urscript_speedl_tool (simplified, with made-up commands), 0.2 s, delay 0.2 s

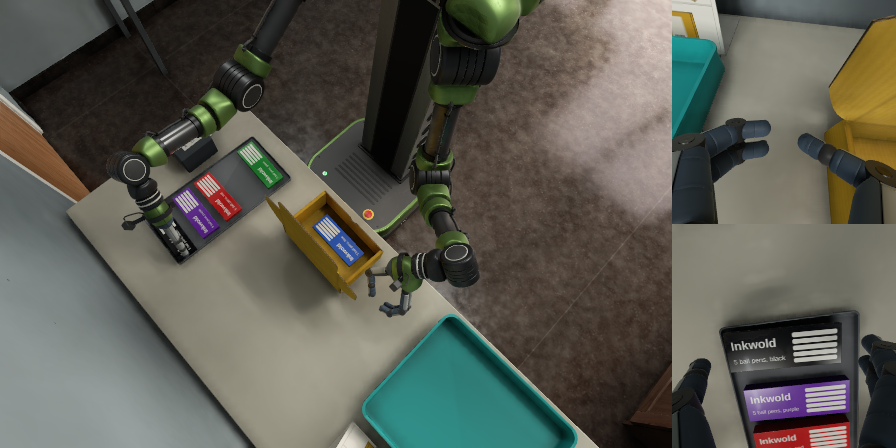R -438 1090 360, -12 99 -8, -63 -2 77, 126, tips 0 -87 138, 12 86 139, -12 86 139. L 116 1041 158, -53 69 -49, -68 -1 73, 26, tips 0 22 130, 12 -21 130, -12 -22 130. Base. Camera 1943, 2 94 33, 100 -2 0

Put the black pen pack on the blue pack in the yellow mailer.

right: speedl(in_tool([-0.010, -0.002, 0.070, 0.00, 0.00, 0.00]), a=5)
right: rq_move(0)
right: set_thumb([0.000, 0.000, 0.000])
right: set_index([0.000, 0.000, 0.000])
right: set_middle([0.000, 0.000, 0.000])
left: speedl(in_tool([0.000, 0.000, 0.000, 0.00, 0.00, 0.00]), a=5)
left: rq_move(201)
left: set_thumb([0.000, 0.000, 0.000])
left: set_index([0.000, 0.000, 0.000])
left: set_middle([0.000, 0.000, 0.000])
set_base([0.000, 0.000, 0.00])
